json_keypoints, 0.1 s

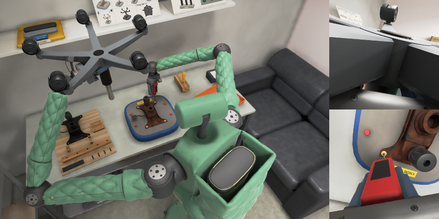R 799 -313 1011, 0 0 -100, -17 98 0, 42. L 531 152 1638, -4 -100 7, -100 4 0, 49. Base. Camera -294 517 2251, 51 -44 -74, -67 -74 -3
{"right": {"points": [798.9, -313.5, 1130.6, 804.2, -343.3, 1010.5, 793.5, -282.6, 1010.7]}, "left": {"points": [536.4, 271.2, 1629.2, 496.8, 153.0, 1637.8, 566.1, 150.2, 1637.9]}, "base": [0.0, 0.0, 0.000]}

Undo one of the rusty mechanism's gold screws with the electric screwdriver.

{"right": {"points": [797.9, -314.4, 1119.1, 802.6, -339.7, 999.0, 793.6, -288.7, 999.1]}, "left": {"points": [536.4, 270.7, 1634.2, 501.8, 152.3, 1642.5, 561.2, 149.8, 1642.5]}}
